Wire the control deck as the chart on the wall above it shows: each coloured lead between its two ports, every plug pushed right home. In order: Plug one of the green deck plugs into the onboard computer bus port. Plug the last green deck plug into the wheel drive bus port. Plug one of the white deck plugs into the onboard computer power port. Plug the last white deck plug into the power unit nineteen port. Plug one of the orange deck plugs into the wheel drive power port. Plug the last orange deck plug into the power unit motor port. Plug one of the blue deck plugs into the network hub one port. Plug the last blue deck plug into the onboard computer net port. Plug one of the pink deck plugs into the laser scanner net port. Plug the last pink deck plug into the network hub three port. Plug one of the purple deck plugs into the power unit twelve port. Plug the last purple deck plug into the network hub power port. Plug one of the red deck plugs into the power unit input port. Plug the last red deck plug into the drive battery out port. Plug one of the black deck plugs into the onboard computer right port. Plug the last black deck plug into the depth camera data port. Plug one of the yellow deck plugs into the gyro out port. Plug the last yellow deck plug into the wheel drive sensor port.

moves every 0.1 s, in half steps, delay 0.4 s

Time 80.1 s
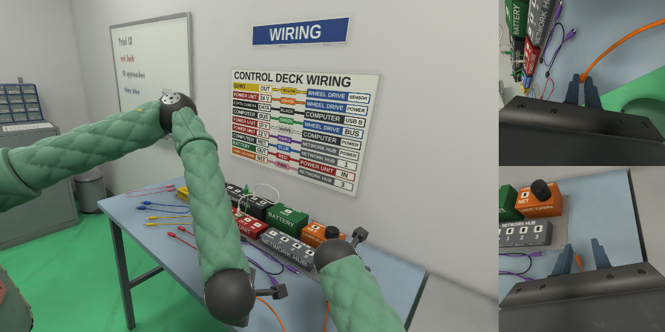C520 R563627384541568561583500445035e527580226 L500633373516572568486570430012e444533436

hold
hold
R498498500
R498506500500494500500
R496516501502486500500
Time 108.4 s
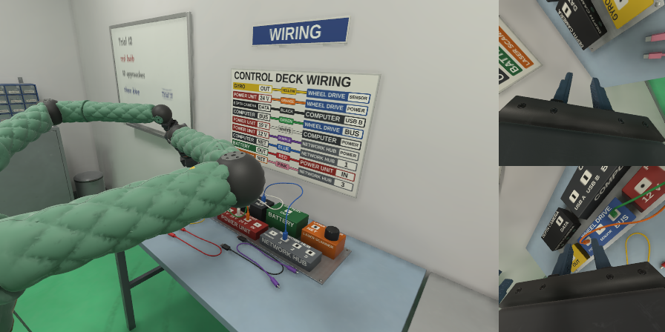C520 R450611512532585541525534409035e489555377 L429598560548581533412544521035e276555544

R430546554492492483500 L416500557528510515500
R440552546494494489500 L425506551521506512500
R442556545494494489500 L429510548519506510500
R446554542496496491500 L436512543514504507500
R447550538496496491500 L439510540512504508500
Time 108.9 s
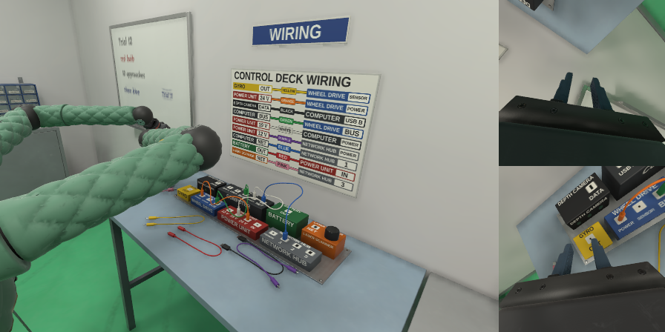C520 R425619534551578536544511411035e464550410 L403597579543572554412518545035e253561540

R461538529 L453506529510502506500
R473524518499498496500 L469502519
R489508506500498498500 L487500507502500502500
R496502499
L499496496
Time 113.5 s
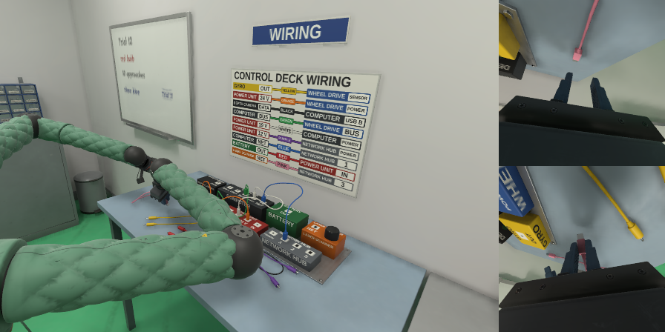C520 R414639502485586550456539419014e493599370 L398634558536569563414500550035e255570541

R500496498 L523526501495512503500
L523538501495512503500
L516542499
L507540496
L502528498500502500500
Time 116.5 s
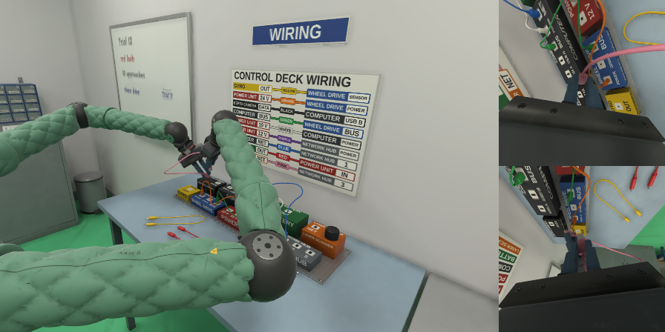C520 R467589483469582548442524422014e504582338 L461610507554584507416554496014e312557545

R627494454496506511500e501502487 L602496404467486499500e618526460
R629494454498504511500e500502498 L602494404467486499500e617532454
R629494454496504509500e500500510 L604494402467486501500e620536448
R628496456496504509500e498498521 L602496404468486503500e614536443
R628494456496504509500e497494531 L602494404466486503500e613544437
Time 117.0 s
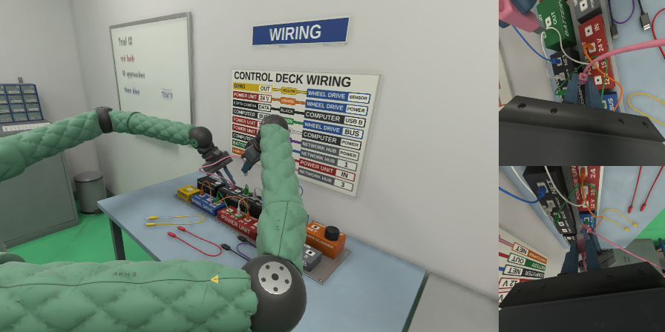C520 R501589471463580547438516424014e505585327 L488611481555583490419550469014e342560538

R626494459496504509500e498488546 L600496405466486505500e610546431
R615502463495504507500e495486554 L601494407466486505500e608546423
R603516466495504507500e494490559 L599494407467488507500e609550415
R576544473497502505500 L597496408469488507500e607550407
R548572484498502502500 L594506412471488506500e598556405
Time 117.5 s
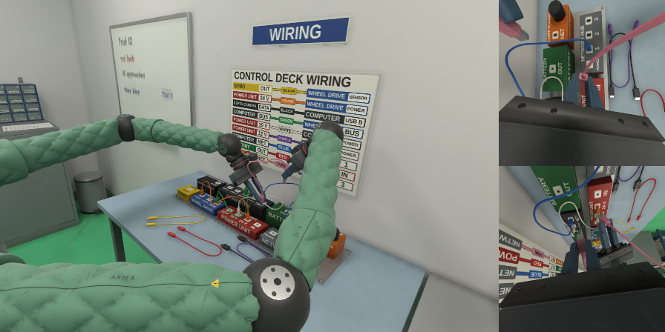C520 R536588459456577546434507425014e505583325 L516610456555579472423534446014e370566525

R525598491498502500500 L577528428475490505500e580562415
R511606496 L558552445480492504500
R504608499498500500500 L534574468488494503500
R502592500 L519580482492498502500
R500562500 L505562495e518554471
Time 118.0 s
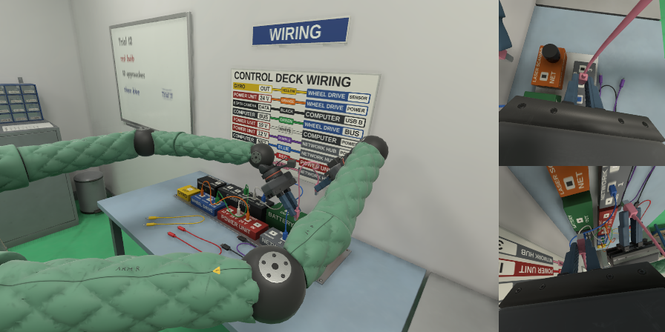C520 R560598450452575545432501427014e505583332 L542611431553573456428510431014e395575504

R496536501 L499538496
R496512499 L496512501
R496500499 L496502501500498500500
hold
hold
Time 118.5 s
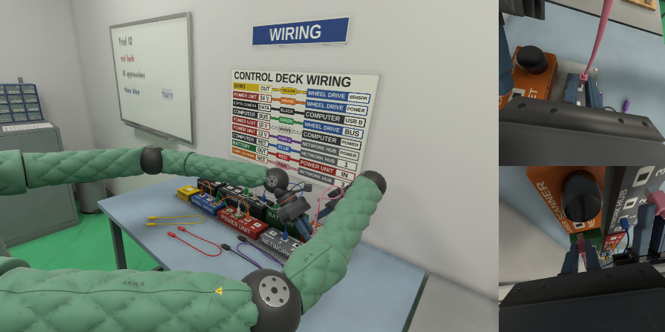C520 R563623450452575545432500427014e504595331 L552628422552569450431500428014e403589494

hold
hold
R494496501 L494494501
L493494504
R495496503
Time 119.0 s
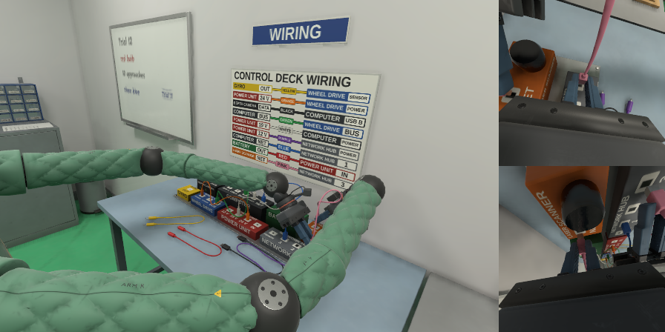C520 R563625450452576545432500427014e504596331 L552631422552569450431500427014e404589494

hold
hold
hold
R496498499500502500500 L498500498498500498500
R493502497 L497504497
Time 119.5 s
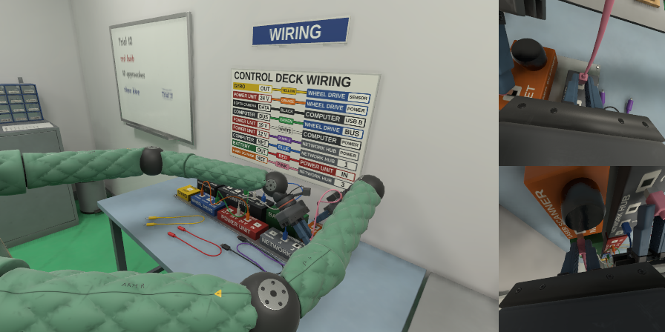C520 R563625450452576545432500427014e504596331 L551630423553569451432500427014e403589495

R495504497 L498508498498500498500
R496506499 L498506498
R498508500e496502528 L496510501
R496512501 L496510499
R498512498 L496512501
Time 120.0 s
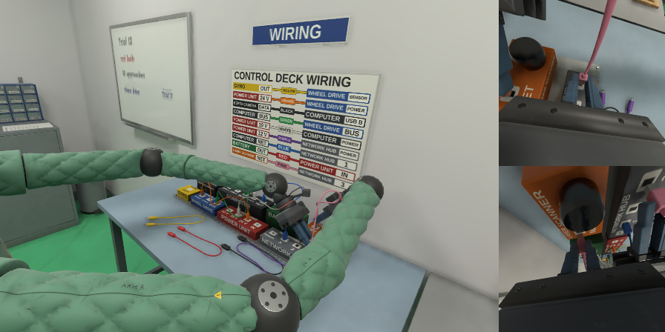C520 R562626450452576545431500428014e504596331 L552632422553568450431499427014e403590494

R496514499 L498514498
R496518499 L498518498
R496520501 L498518498
hold
R496510501
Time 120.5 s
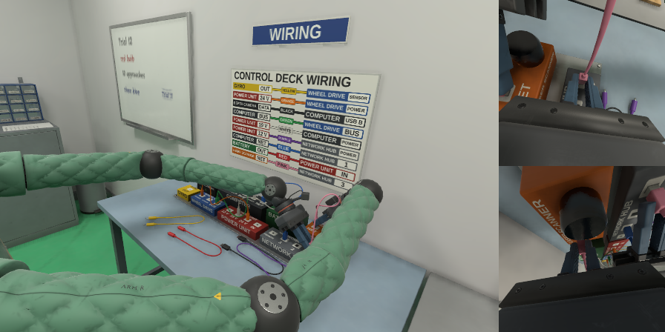C520 R562629450452575545431500428014e504597330 L551635422553568449431500427014e403593495

R496502501 L498502498
R496496501 L498494498e509502486
R496494499
hold
hold
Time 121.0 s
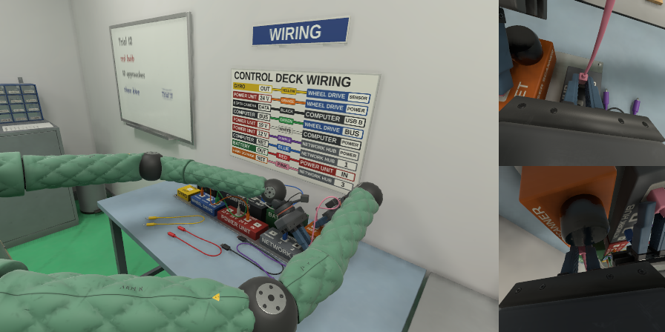C520 R563630450452575546431500428014e503599331 L551636422554567449432500427014e403595494

R496498499 L498498498
R496502499500500498515 L498500498500500498515
R496502499500500498514 L498500498500500498514
R498498498 L498496498
R505484495 L493484504
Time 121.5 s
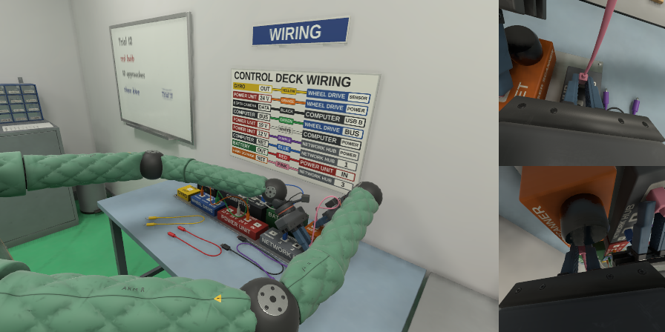C520 R563630450452575545431500428014e503598330 L552636422553568449431499427014e403593494

R514468487 L488470509
R526454476 L479454515497496503500
R536446468 L472448514490488510500e496480509
R545440460 L468448511480476521500
R546436459500500500507 L465458499469464529507
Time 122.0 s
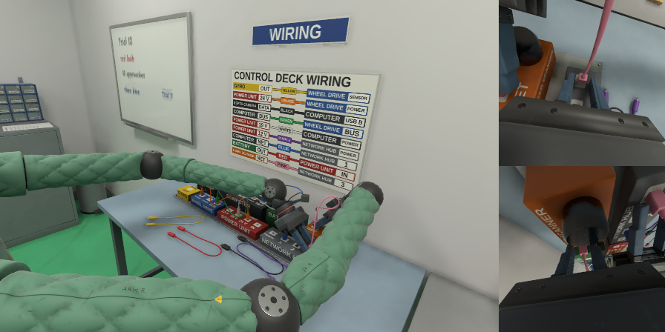C520 R564629449453576545431500428028e504598330 L551635423553568449431499427028e403594495

R548436457e499448560 L467472491461454537500
R546432459 L468484484455450540500
R537424463 L473496477454450543500e502498498
R528412469 L472504473454448545500e505498495
R518392478 L473508471454446545500
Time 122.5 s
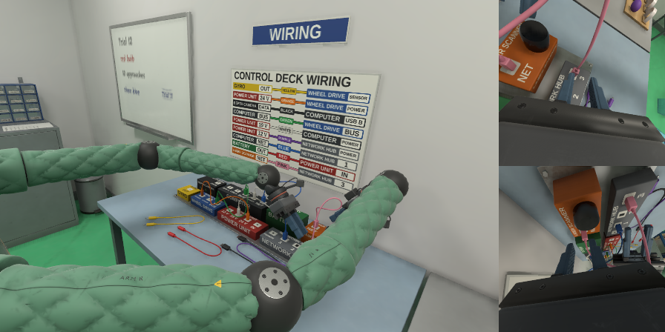C520 R575615440453575545431500428034e504590332 L544624425552568449450476417028e398586501

R508380482497500497500 L473508471454446545500
R503390475497498484500 L476506474456448544500e509492492
R503412458494496471500 L476506473459450546500e510490490
R505452438489494457500 L480506474464456541500
R502480432487492450500 L483504477468462533500e510502490
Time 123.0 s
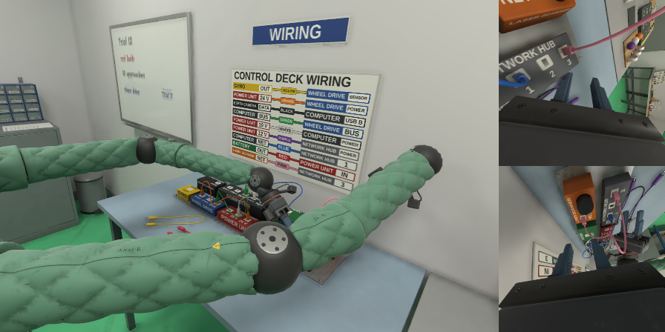C520 R585593432453576545431500428035e504575339 L538625418551567446508434426035e395581504

R500498426483490442500e506498396 L484506483468464533500e509500492
R500504416477486433500e499492384 L482506481465460538500
R499506400469482425500 L479504478462454541500
R498508388462480420500 L476506474461450545500
R498508388456480421500 L478508474459450548500e513492485
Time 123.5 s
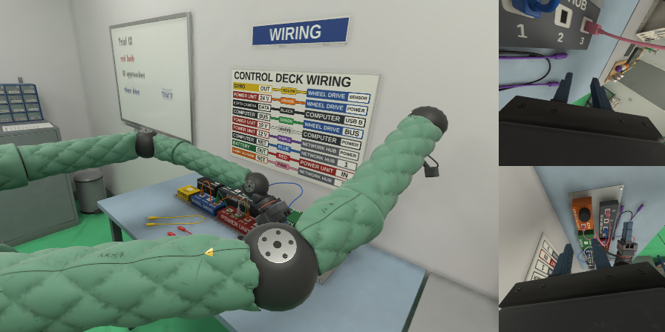C520 R586579418479591536437516424035e505565323 L533628412549566444557427464035e395575504

R501512389451482427500 L478510476457450548500e513492485
R500516394449486433500 L479514478459450548500e511490485
R499520402453490445500 L477520476461452547500e513488483
R498520416464494459500 L474522473466458542500
R499520437476496474500 L475522477474466532500
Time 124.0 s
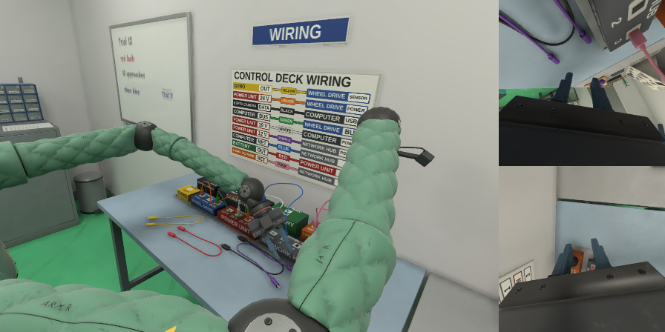C520 R587581391540591507466522409035e501563286 L528630406547566441587453517035e396567503

R499514459487498486500 L480516482482478522500
R498506480494500493500 L486508491490488512500
L494502499
hold
hold
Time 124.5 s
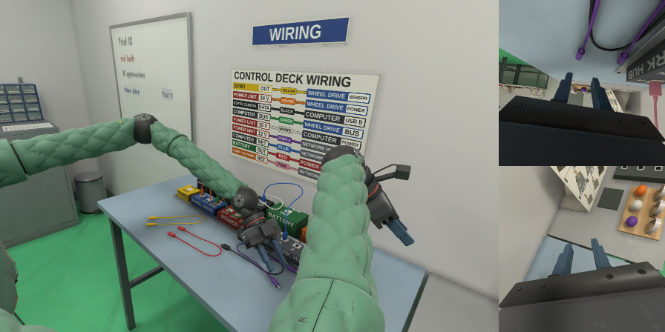C520 R587587370572568485478501403035e495566265 L523636400546565439582496558035e397559500

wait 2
L498502498
L496512499500502498500
L496524499
L496530501500502500500
L498532498500502500500
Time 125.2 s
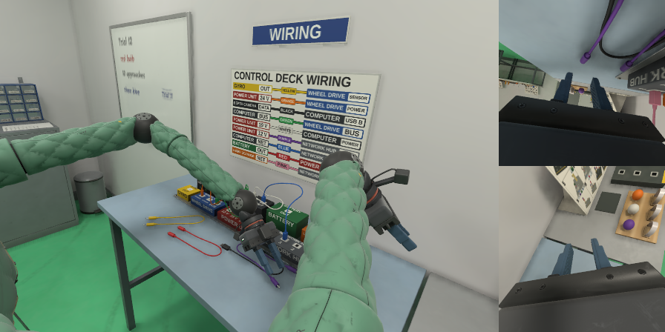C520 R587588368573566483477501403035e494567263 L522637399546565439580500560035e397558500

L498526498
L496518499
L496508501500500500465
L496502501
hold
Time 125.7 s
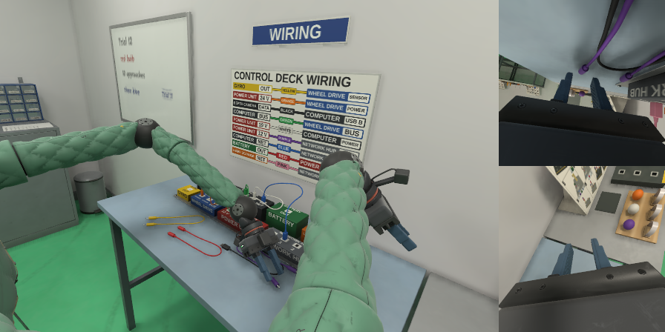C520 R587588368573566483477501403035e494567263 L522644399545565438581500559035e398564500

hold
hold
hold
L498494498
L498480498502502498500
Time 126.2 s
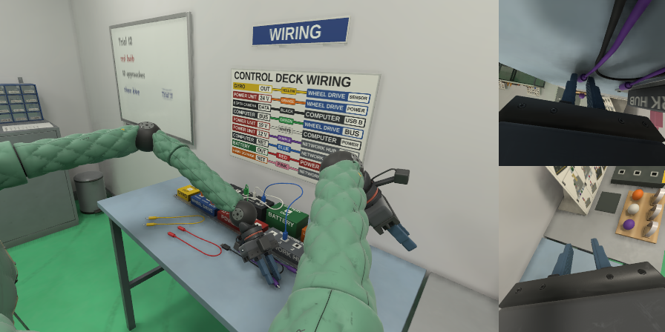C520 R587588368573566483477501403035e494567263 L522647399545564438581500559012e398567500

L496462499503504495500
L493430497510508490500e501468494
L488400492517516482500e496444493
L485372487525524474500
L480362484530532469500
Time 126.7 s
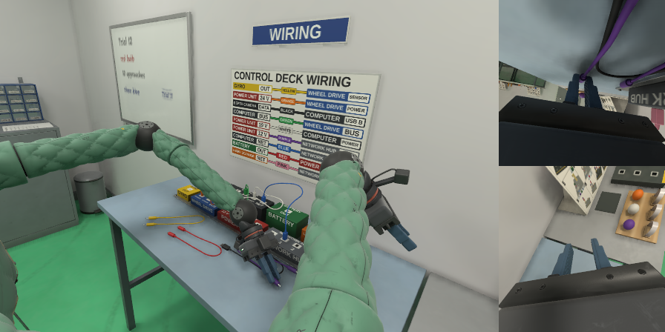C520 R587588368573566483477501403035e494567263 L522645399545564438581499558012e398566500

L478354482534534466500e486436493
L478358482534534466500e486440491
L478356482534536466500e485442489
L478364482532536469500e488454490
L479362486531532471500
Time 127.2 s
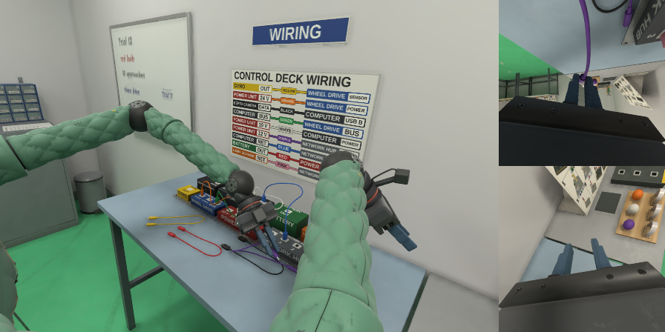C520 R587588368573566483477501403035e494567263 L519617396547567442588472538012e394547500

L481370488529528473500
L488380492524526478500e497476486
L493388495521522483500
L495392497517518486500
L493394497517518484500
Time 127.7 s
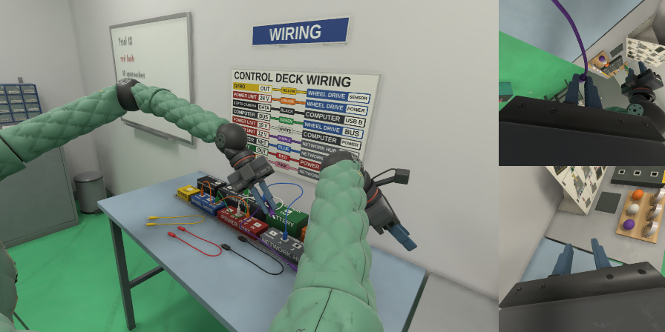C520 R587588368573566483477501403035e494567263 L514582392550569447581442500012e387528498

L494400499515516484500e506484482
L494404501515516486500e506482480
L496426499512512491500e510488481
R498496500500500500540 L496450499510510492500
R498498500498500500540 L500476498512512489500
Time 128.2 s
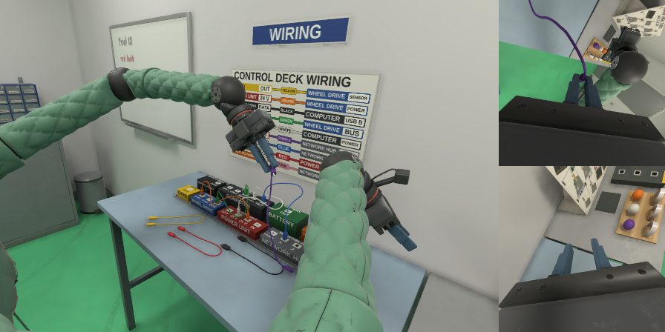C520 R587588368573566483477501403035e494567263 L512554391551571451569432474012e384519496

R496498501498500500540 L502492500519520484500
R496496501500500500540 L503500495535536474500
R496494501500500500540 L505500493550550465500e529518482
R496494499500500500532 L506502490559560459500
L506502490563562460500e530518479
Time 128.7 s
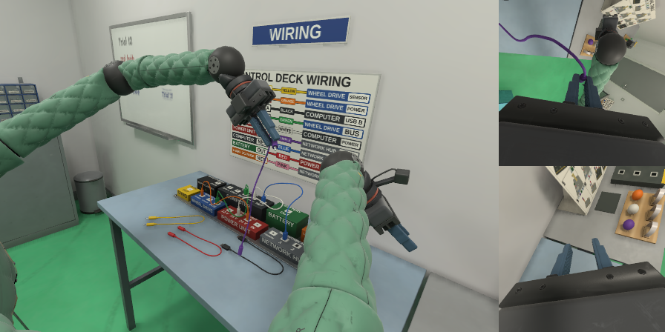C520 R587588368573567483477500403049e494567263 L512541391552571453558430458012e382513493

L509508492561562462500e532518479
L509514494560560465500e530518479
L506538499553552470500e528528488
R498496502 L500562500546546476500e526536496
L491582504535536482500e520540508
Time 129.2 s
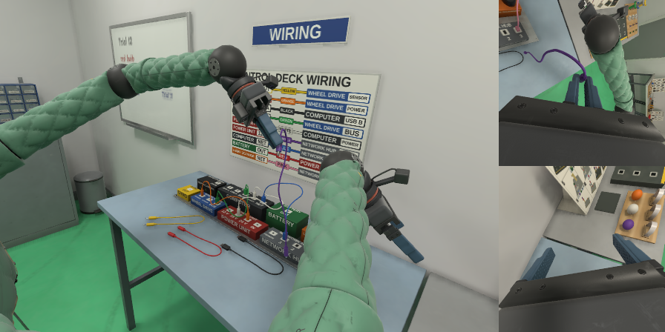C520 R587588368573567483477500403109e494567263 L515542389555574462505452413012e386516490

R494496501 L479590507526526486500e512540516
R477500505 L453594510517518492500e496536529
R455506510 L431590513509510496500e482530541
R425514520500498498500 L412586517e472528549
R398522528 L401588517e468528550
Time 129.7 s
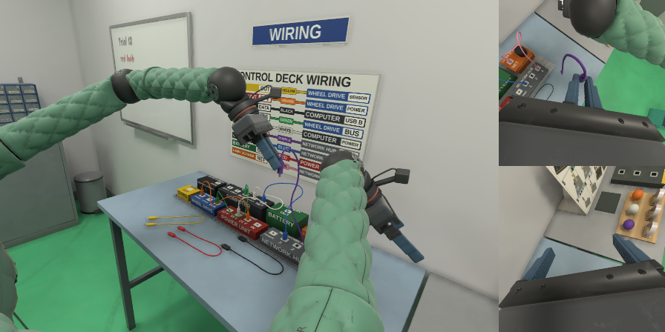C520 R587588368573567483477500403109e494567264 L516557389557576469460493409012e390520490

R380528534500498498500 L399586518e467530548
R374530533500498498500 L402586519e469532546
R370534534 L402588519e469534546
R370534534500498498500 L401588517
R371532536e513504532 L401586517
